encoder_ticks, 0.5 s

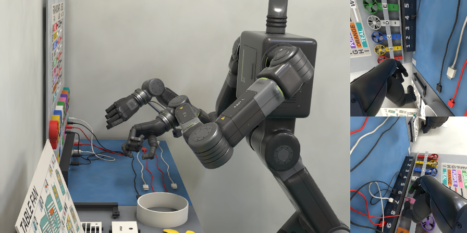R joints 11 13 -1 114 35 -67 -81, 516 -208 123, 73 -22 -65, 29 96 0, 11, tips 17 28 107, 17 66 108, 6 43 74, -10 40 66, -21 39 60. L joints 50 21 -81 114 -7 -113 31, 433 118 110, 26 72 -65, -94 34 0, 14, tips 17 -26 107, 17 -67 107, 6 -44 74, -10 -41 66, -22 -39 60. Torso joints 340. Base. Camera 546 1599 601, -15 -96 -23, -99 14 6
2175,2201,2032,3346,2444,1284,1125,11,17,28,107,17,66,108,6,43,74,-10,40,66,-21,39,60,2615,2291,1130,3341,1968,766,2405,14,17,-26,107,17,-67,107,6,-44,74,-10,-41,66,-22,-39,60,340,0,0,2048

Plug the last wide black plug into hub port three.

2092,2184,2000,3435,2144,1314,1399,12,17,27,107,17,66,108,6,43,74,-10,40,66,-21,39,60,2575,2308,1164,3337,1938,735,2413,15,17,-25,106,17,-67,107,6,-44,75,-10,-41,66,-21,-39,60,340,0,0,2048
